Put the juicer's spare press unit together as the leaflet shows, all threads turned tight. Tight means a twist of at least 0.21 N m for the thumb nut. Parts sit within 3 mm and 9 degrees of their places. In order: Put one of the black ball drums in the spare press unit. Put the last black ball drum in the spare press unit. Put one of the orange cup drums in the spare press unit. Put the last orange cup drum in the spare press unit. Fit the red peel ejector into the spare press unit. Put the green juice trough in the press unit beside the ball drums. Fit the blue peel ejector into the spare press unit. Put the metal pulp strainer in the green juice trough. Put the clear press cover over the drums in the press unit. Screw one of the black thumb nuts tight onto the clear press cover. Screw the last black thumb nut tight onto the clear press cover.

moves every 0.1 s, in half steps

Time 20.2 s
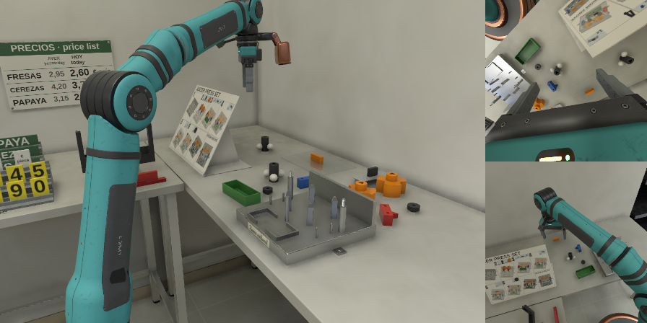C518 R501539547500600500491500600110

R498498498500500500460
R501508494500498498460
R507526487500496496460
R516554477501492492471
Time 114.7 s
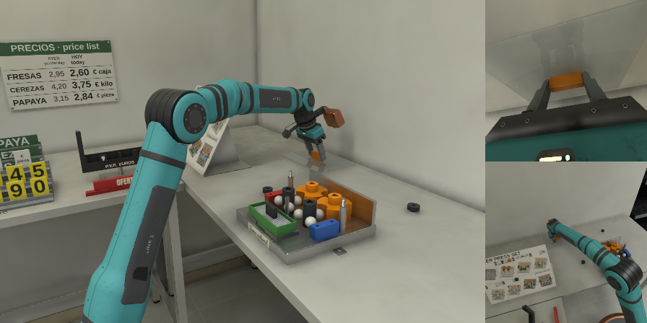C518 R566607575533593517455500589059

R483394432
R478396397
R471410374
R468432359
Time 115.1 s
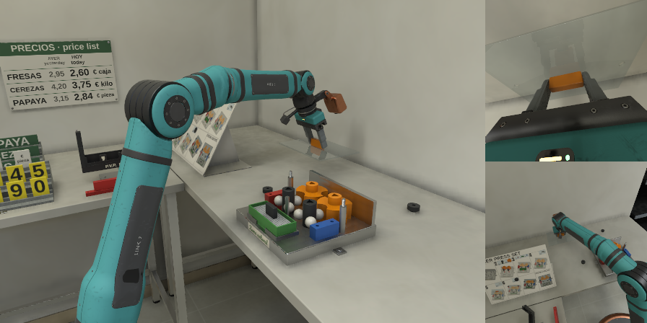C518 R562589558534593517455500589059

R466444351
R467454348
R466460347
R466462347
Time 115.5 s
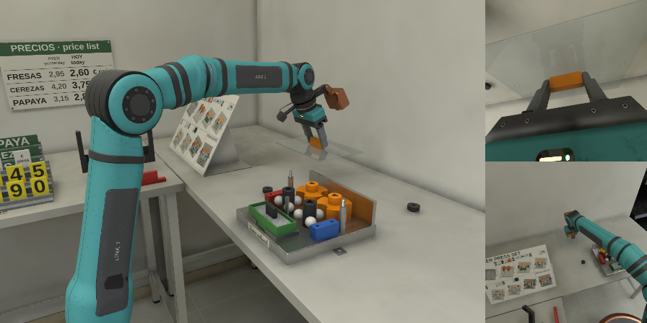C518 R557582532534593517454500589059

R464464346
R465462344
R467462345
R467462345
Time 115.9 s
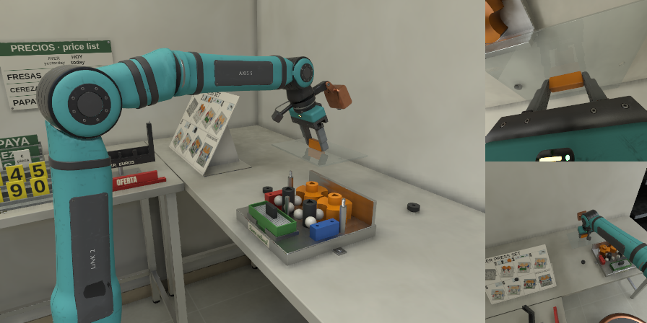C518 R551577507534593517455500589059

R466464347
R465466344
R465470344
R467478345
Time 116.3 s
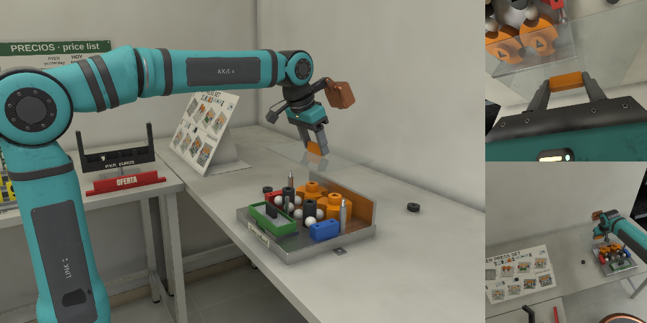C518 R546572481533593517454500589059

R468490348
R472512367
R477534394
R485546433
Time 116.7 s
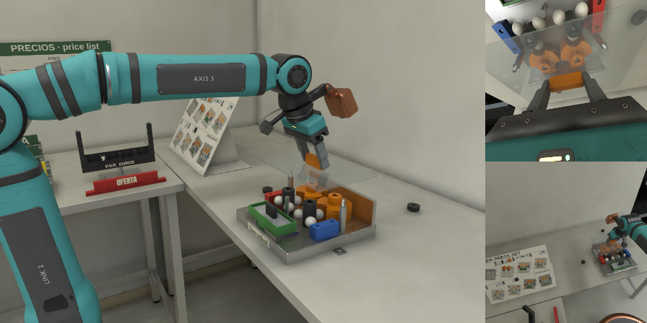C518 R541575459534593517454500589059

R493544468
R496528489
hold
hold
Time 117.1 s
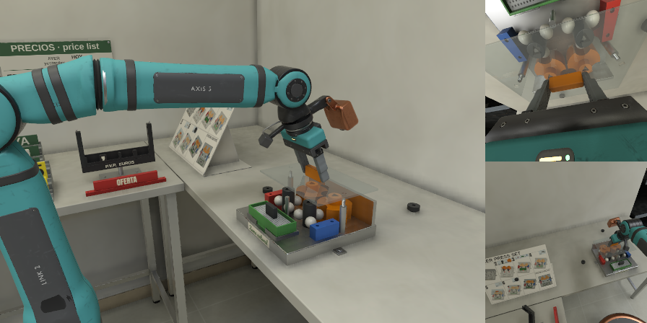C518 R541580457533593517455500589059

hold
hold
hold
hold
R497498501
hold
hold
R498496499
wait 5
R498498499
R497502501
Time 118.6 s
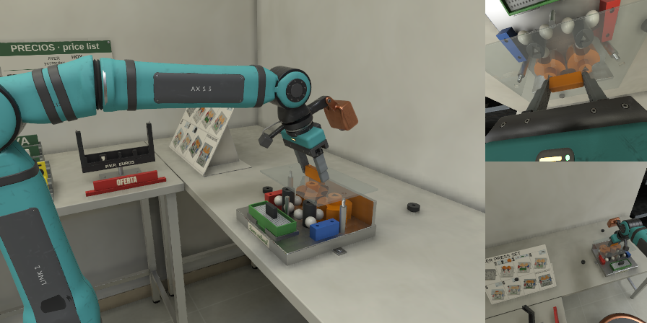C518 R541580457533593517455500589059

R499506502
R499510502
R498510499
R498510499
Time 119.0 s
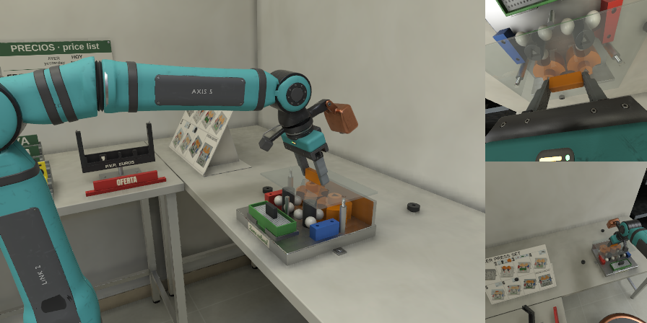C518 R541582457533593517455500589059

R496508498
R498508499
R498508499
R498510499
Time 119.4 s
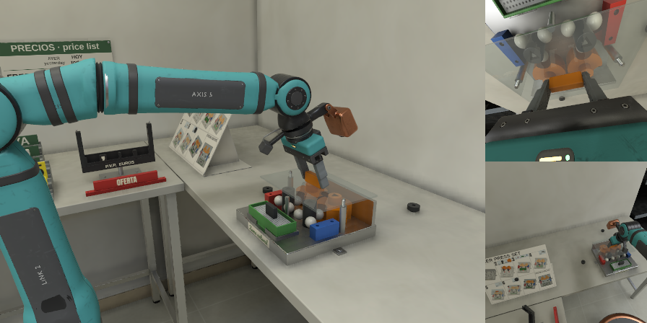C518 R541584457533593517455500589059

R498510499
R496510498
R496506498
hold
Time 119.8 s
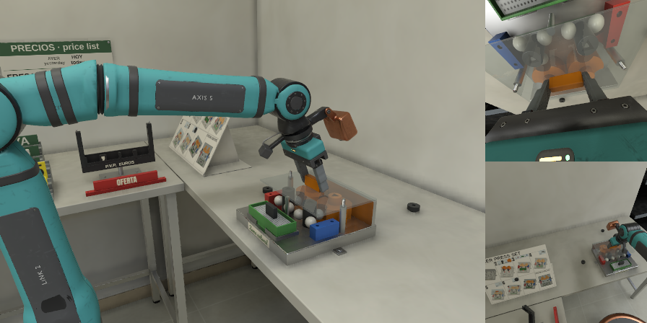C518 R541586457533593517455500589059

R498498499
hold
hold
R498500499500500500510
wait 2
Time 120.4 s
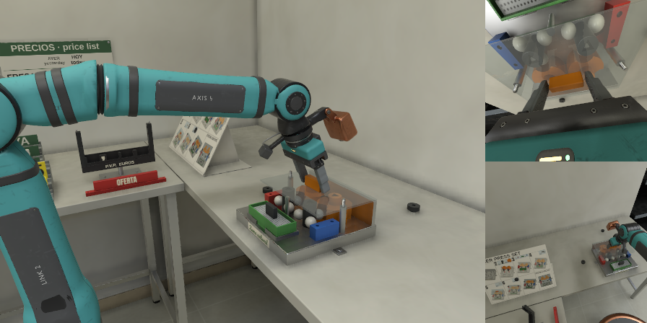C518 R541586457533593517455500589069

hold
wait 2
R498478499
R497458501
R493442510499498502500
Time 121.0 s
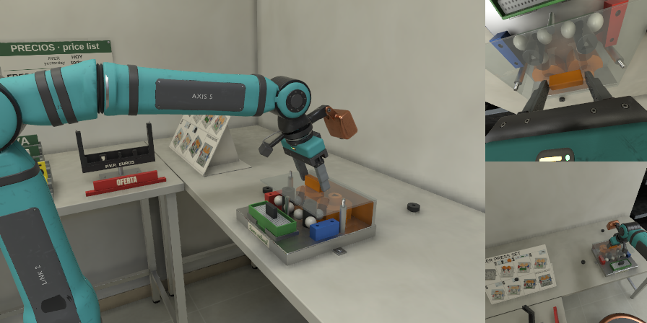C518 R541585457533593517455500589069

R484444526498494504500
R470456554497488507500
R457468581492480512485
R446480598489472517500
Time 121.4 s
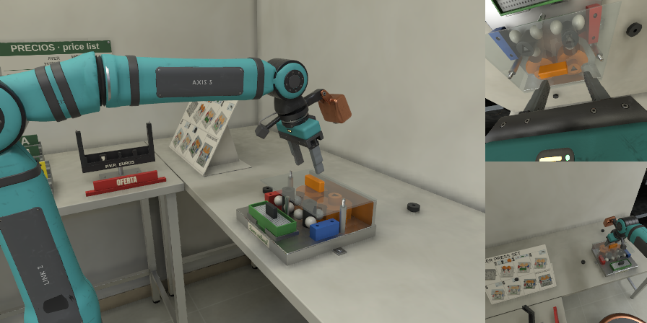C518 R537576464529594517450500586055

R444490604488466518500
R443496603486462520500
R440502602484462520500
R440508601483462519500
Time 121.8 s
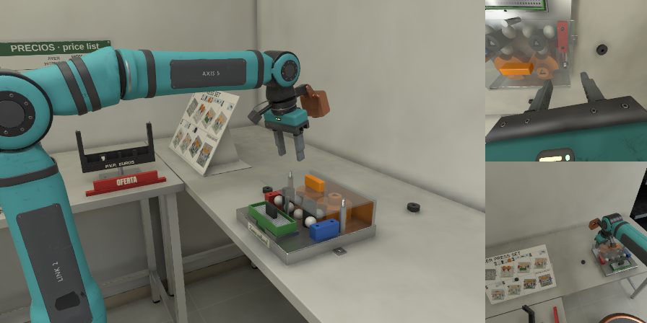C518 R528575482516598513433501574054

R442518600481462518500
R445532597483464517500
R450548591484468515500
R458572575487476513500
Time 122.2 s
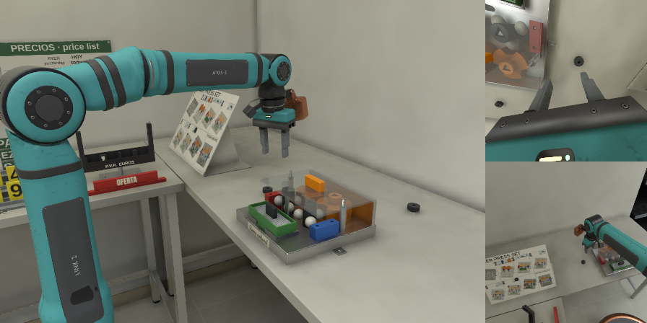C518 R518580499504600504419501558054

R468590555491482509500
R480600531496490505500
R490596511
R496576500
